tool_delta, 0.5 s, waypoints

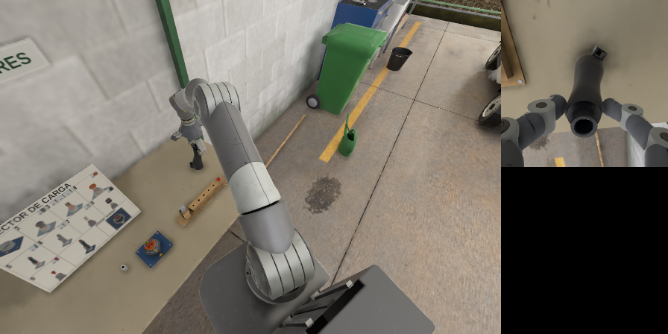R -276 798 725, 0 100 0, -69 0 72, 39, tips 0 -33 176, 30 125 157, 0 30 178, -30 123 158. Base. Camera 942, 0 80 60, 100 0 0

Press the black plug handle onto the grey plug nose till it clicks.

R500500500500500500480t500536483i500488509m500447471r500488509 B500500500
